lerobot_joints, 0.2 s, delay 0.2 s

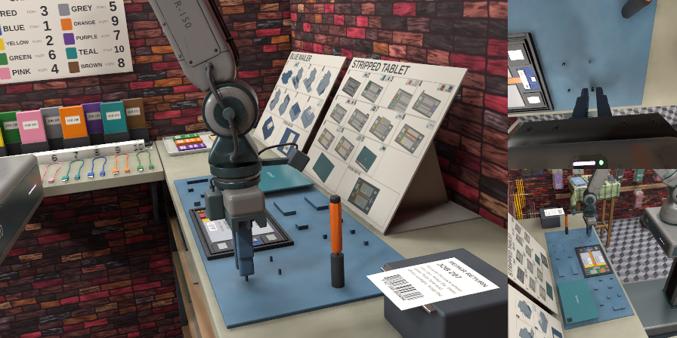R joints 14 43 1 116 -2 21 -15, 494 -104 34, 0 0 -100, 6 -100 0, 13. Torso joints 571. Base. Camera 406 -747 359, 17 95 -28, 98 -19 -8
{"j1.pos": 14.4, "j2.pos": 43.3, "j3.pos": 1.1, "j4.pos": 116.1, "j5.pos": -2.1, "j6.pos": 20.8, "j7.pos": -14.9, "grip.pos": 11, "t1.pos": 570.9, "forward.pos": 0.0, "left.pos": 0.0, "turn_left.pos": 0.0}

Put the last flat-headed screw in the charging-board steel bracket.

{"j1.pos": 14.3, "j2.pos": 44.5, "j3.pos": 1.0, "j4.pos": 115.8, "j5.pos": -2.2, "j6.pos": 19.9, "j7.pos": -14.8, "grip.pos": 11, "t1.pos": 571.0, "forward.pos": 0.0, "left.pos": 0.0, "turn_left.pos": 0.0}
